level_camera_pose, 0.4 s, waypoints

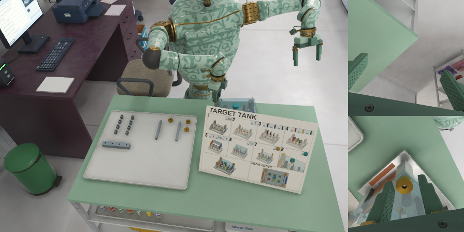R 137 940 992, 0 100 0, 50 0 87, 36. L 574 825 1088, 11 92 -37, 96 0 28, 110. Base. Camera 1056, -6 73 68, 100 8 0
R534735498500600500550500587036 L644706522511592463596500528110 B500500500

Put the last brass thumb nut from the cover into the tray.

R534735498500600501596500529036 L643706522
